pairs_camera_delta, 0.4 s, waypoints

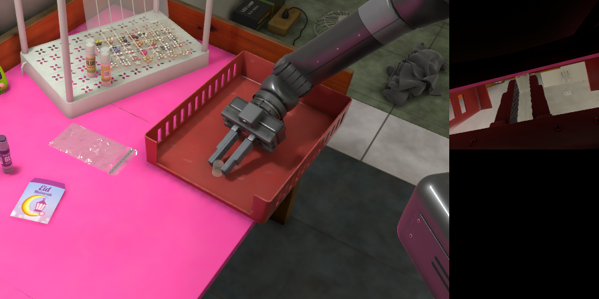R -6 25 1054, -62 73 -28, 77 49 -40, 18. Camera 766, 11 -72 -68

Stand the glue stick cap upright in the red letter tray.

position x=+0 y=+2 z=+3 rotation rx=+0.1 ry=-0.4 rz=-0.3 grip=-6
